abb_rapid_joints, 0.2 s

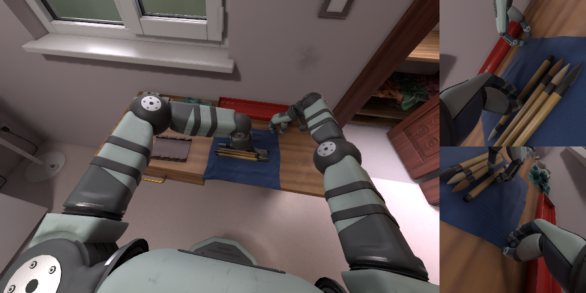R joints 86 4 38 14 21 -66 -103, 655 -158 814, -4 -13 -99, 25 96 -14, 10, tips 13 28 105, 18 51 105, 4 50 105, -11 51 102. L joints 96 5 69 86 59 29 -19, 547 -22 815, 1 1 -100, -99 13 -1, 7, tips 13 -30 104, 17 -49 105, 4 -48 105, -10 -45 102. Torso joints 685. Base. Head 10 55. Camera 127 12 1407, 56 10 -82, 17 -98 0
T_ROB_R: MoveAbsJ [86.1,4.0,37.8,14.5,21.4,-65.5,-103.3], vmax, fine, tool0;
T_ROB_R: g_MoveTo 10.0;
T_ROB_R: Set_thumb [12.6,27.9,104.7];
T_ROB_R: Set_index [17.8,50.5,104.8];
T_ROB_R: Set_middle [3.8,50.3,105.0];
T_ROB_R: Set_ring [-10.6,51.2,102.3];
T_ROB_L: MoveAbsJ [95.5,5.4,68.8,86.2,58.6,29.4,-18.8], vmax, fine, tool0;
T_ROB_L: g_MoveTo 6.6;
T_ROB_L: Set_thumb [13.1,-29.7,104.3];
T_ROB_L: Set_index [17.4,-49.5,105.4];
T_ROB_L: Set_middle [3.8,-48.3,104.9];
T_ROB_L: Set_ring [-10.2,-45.3,101.8];
Set_torso [685.5];
Set_base [0.0,0.0,0.0];
Set_head [10.0,55.1];

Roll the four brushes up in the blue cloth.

T_ROB_R: MoveAbsJ [86.1,4.0,37.7,14.4,21.2,-65.6,-103.1], vmax, fine, tool0;
T_ROB_R: g_MoveTo 10.1;
T_ROB_R: Set_thumb [12.5,28.1,104.5];
T_ROB_R: Set_index [17.8,51.0,104.6];
T_ROB_R: Set_middle [3.8,50.4,105.0];
T_ROB_R: Set_ring [-10.6,51.1,102.3];
T_ROB_L: MoveAbsJ [95.5,5.4,68.7,86.2,58.6,29.4,-18.8], vmax, fine, tool0;
T_ROB_L: g_MoveTo 0.0;
T_ROB_L: Set_thumb [13.1,-35.8,102.3];
T_ROB_L: Set_index [17.4,-45.3,104.3];
T_ROB_L: Set_middle [3.8,-46.1,103.9];
T_ROB_L: Set_ring [-10.0,-44.0,101.0];
Set_base [0.3,0.0,0.0];
